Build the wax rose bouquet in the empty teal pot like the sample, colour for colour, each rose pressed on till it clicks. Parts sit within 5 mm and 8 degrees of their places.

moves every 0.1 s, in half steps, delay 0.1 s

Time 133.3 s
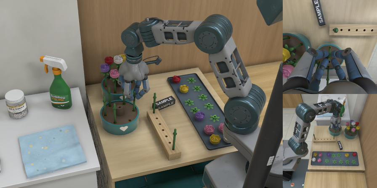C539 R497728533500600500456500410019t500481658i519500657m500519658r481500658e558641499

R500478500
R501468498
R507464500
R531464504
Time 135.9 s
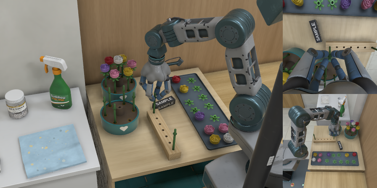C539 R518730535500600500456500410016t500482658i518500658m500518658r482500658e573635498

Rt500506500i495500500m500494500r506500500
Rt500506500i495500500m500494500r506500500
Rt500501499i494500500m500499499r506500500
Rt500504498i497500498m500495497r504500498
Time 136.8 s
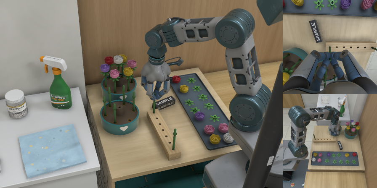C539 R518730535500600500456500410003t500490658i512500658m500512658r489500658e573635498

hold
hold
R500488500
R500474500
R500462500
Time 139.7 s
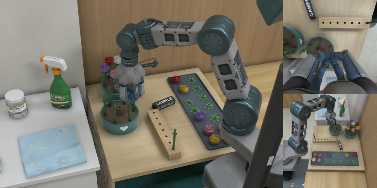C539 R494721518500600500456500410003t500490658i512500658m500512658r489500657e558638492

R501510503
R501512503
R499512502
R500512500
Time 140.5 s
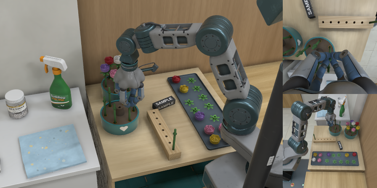C539 R493726519500600500456500410003t500490658i511500658m500512658r489500658e557639493

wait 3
Rt500504498i494500497m500493497r505500497
Rt500501500i499500500m500499500r501500500
Rt500498500i502500500m500502500r498500500
Rt500496500i504500500m500504500r496500500
Rt500491499i508500499m500508499r492500499
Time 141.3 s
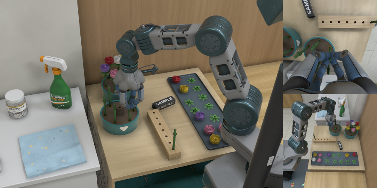C539 R493727519500600500456500410005t500489659i512500658m500513659r488500658e557639493

Rm500506499
Rt500496499i503500499m500503499r496500499
Rr499500500
Rt500501500i499500500
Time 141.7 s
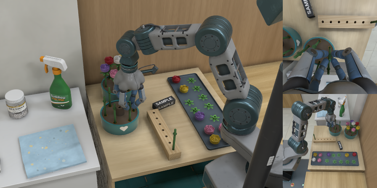C539 R493728519500600500456500410020t500480658i520500657m500519658r481500657e557639493

hold
hold
hold
R500490500
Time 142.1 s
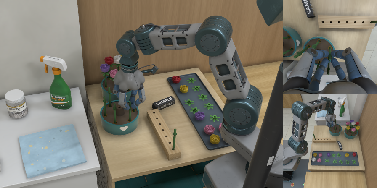C539 R493728519500600500456500410019t500481658i519500657m500519658r481500658e557639493

R502478501
R502468501
R503462502
R516458509
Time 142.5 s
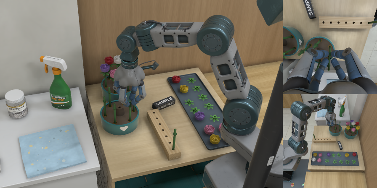C539 R494722519500600500456500410019t500481658i519500657m500519658r481500658e558638492

R531458519
R532482520
R523508513
R510514507
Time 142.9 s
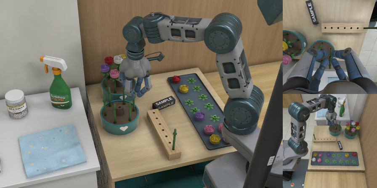C539 R499717522500600500456500410019t500481658i519500657m500519658r481500658e563636492

R503506502
hold
hold
Rt500499500i501500501r499500500
Rt500489504i515500505m500511504r485500505
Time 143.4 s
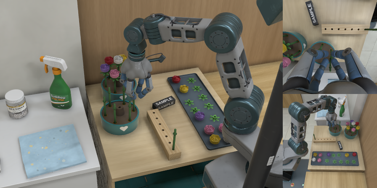C539 R500718523500600500456500410019t500481658i519500657m500519658r481500658e564636493

Rt500465507i543500507m500535507r449500506
Rt500444504i581500494m500558504r425500497
Rt500445497i579500484m500561496r416500478
Rt500461493i555500480m500543493r442500476
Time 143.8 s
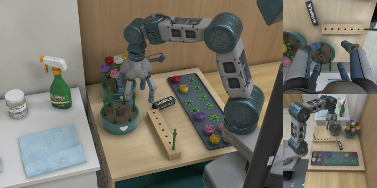C539 R500718523500600500456500410108t500435665i577500663m500562665r423500663e564636493

Rt500481494
Ri514500490r487500489
Ri511500491
R504500501t500505499i509500493m500495499
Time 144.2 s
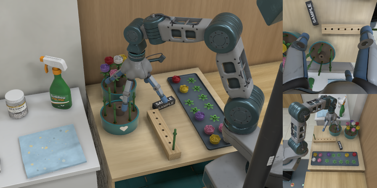C539 R500718523500600500456500410160t500407658i617500644m500593658r378500640e564636493

R522506503t500512500m500489499
R542512507500502500500t500512500m500489499
R567520512500506500500t500512500m500489500
R587528514500508500500t500511500m500488500
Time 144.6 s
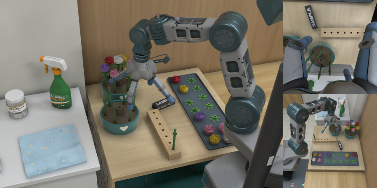C539 R506720524500600500455500411143t500420658i624500638m500582658r376500638e567635493

R596530515498510499500t500511500m500488500
R599530515498510499500t500511500m500489500
R596532515500510500500t500511500m500489500
R596532515500512500500t500511500m500488500
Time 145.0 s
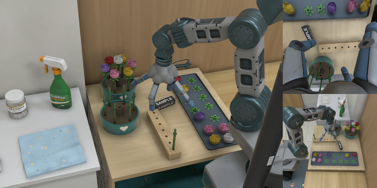C539 R526727527500600500449500414115t500434658i624500638m500568658r376500638e581632493

R598530516500512500500t500511500m500489500
R598532516500512500500t500512500m500488500
R598532516500512500500t500512500m500488500
R596534515499512497500t500512500m500488500
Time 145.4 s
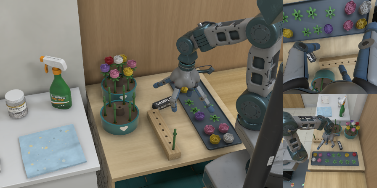C539 R547734530499600500441500419086t500449658i624500638m500554658r376500638e594631492

R596534515499510497500t500513500m500488500
R595534514500510500500t500513500m500487500
R595536514500510500500t500513500m500487500
R587538514501510498500t500513500m500487500e537502513
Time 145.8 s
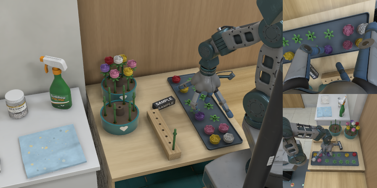C539 R568741534499600500435499424055t500466658i624500638m500539658r376500638e604631491

R568534510t500506500m500487500e532504520
R546526507t500502499m500498499e522504518
R520516502t500506498i499500501m500494498r501500501
R504506501t500503500i499500500m500495500r500500499
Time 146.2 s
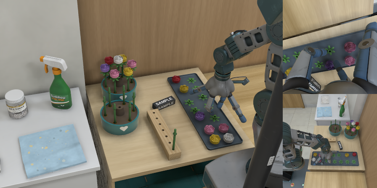C539 R581748536500600500433500426035t500474657i624500638m500528657r376500638e610631495

R500500500t500503499i499500501m500493498r501500500
Rt500505498i495500504m500489496r504500504
R500502500t500499501i501500499m500500501r499500499
R500512500
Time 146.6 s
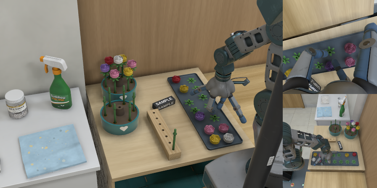C539 R581748536500600500433500426020t500480656i621500640m500519655r378500640e610631495

R500526500e496508524
R498534499t500499500i501500499m500502501e493512532
R500536500e490512529
R500526500e494510520
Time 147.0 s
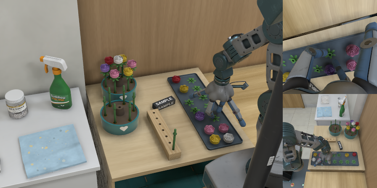C539 R581754536500600500433500426027t500477658i624500638m500523658r376500638e609633499

R500514500e500508510
R500504500e499504504
hold
hold
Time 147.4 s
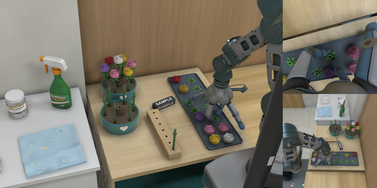C539 R581757536500600500433500426027t500477657i624500638m500523658r376500638e608634502

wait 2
R500502500
R500504500
R500504500
R500500500
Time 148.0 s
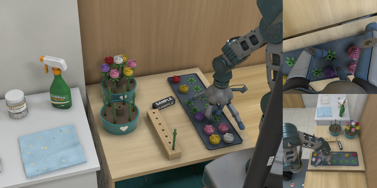C539 R581757536500600500433500426027t500477657i624500638m500523658r376500638e608634502

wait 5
Rt500504500m500495500
Rt500505500m500496500
Rt500504498i497500503m500494497r502500502
Rt500504498i495500505m500493497r505500504
Ri493500506r506500506
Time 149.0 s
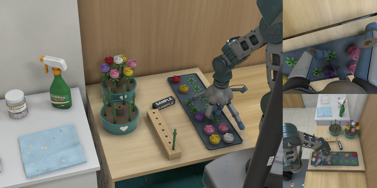C539 R581757536500600500433500426018t500481657i623500639m500519657r376500638e608634502

Ri493500505r507500506
Ri494500505r507500505
Ri493500505r504500503
Ri493500505r503500502
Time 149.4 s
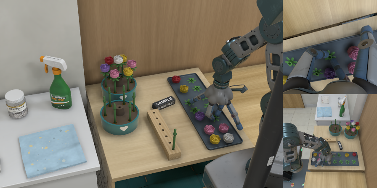C539 R581757536500600500433500426014t500483656i615500645m500516656r384500645e608634502

Ri497500502r505500503
Ri497500502
Rr505500503
Rr503500502
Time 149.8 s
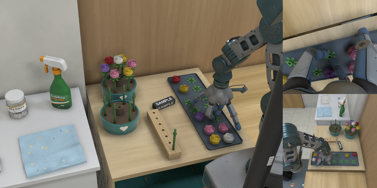C539 R581757536500600500433500426014t500483656i610500649m500516656r390500649e608634502

hold
hold
R500478500
R496456499
R478438500500494500500e530490467
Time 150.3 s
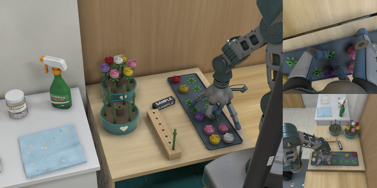C539 R581757536500600500433500426014t500483656i609500650m500516656r393500651e609634501

R457430502498488499500e519494472
R436430502498482499500e494494484
R416438503500476500500e470496494
R405448505499474502500
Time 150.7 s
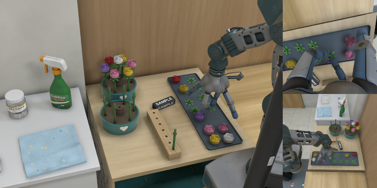C539 R573741536500600500439500421014t500483656i609500650m500516656r393500651e612632495

R402454505499472502500
R400458504500472500500
R398460503500470500500
R398464503500470500500
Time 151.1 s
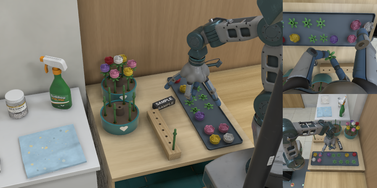C539 R552731537500600500456500410014t500483656i609500650m500516656r393500651e602632497

R398466503500470500500
R397468505500468500500
R397472505500468500500
R397474505502470501500
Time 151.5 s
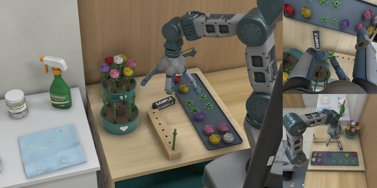C539 R530723537501600500478500402014t500483656i609500650m500516656r393500651e587635501

R396476503502470501500
R394478502499470502500
R393482504499470502500
R395484505502472501500
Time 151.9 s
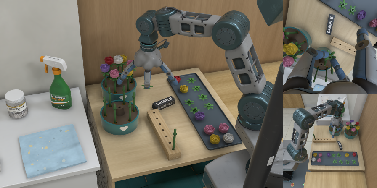C539 R507718538501600499501499400014t500483656i609500650m500516656r393500651e569641504

R393488504502474501500
R393496504502476501500
R399506506502480501500
R424518504
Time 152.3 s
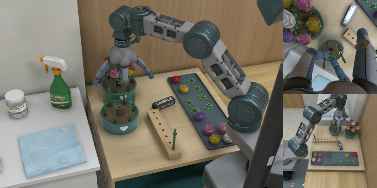C539 R485715539501600500521499402014t500483656i609500650m500516656r393500651e548651506

R453524502
R482516502501500503500
R494506501t500501500m500499500r499500499
Ri501500499r498500499
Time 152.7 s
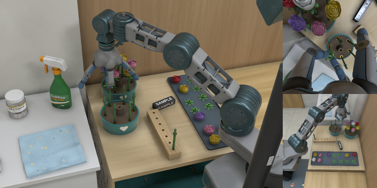C539 R473719539501600500526500403014t500483656i609500650m500516656r393500651e536660505

Ri502500499r497500498
Ri502500498
R503502499m500498499r498500499
R501504498i501500499
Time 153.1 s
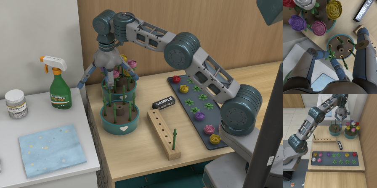C539 R473719539500600500526500403014t500483656i610500649m500516656r390500649e536660506

R501508498
R501510498
R500512500r499500499
R500512500
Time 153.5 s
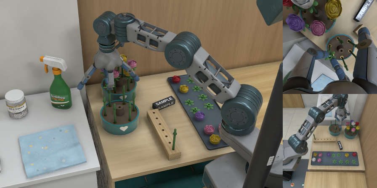C539 R473721539500600500526500403014t500483656i611500648m500516656r389500648e537660506

R500512500
R503510499r501500500
R503510499r501500500
R501510498
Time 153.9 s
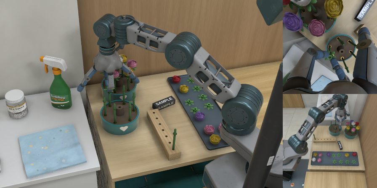C539 R473724539500600500526500403014t500483656i611500648m500516656r388500648e537660506

R500512500
R500512500
R500510500
R500506500
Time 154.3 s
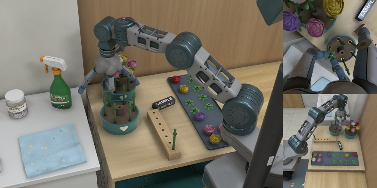C539 R473726539500600500526500403014t500483656i611500648m500516656r389500648e538660506

hold
hold
hold
Rm500499500
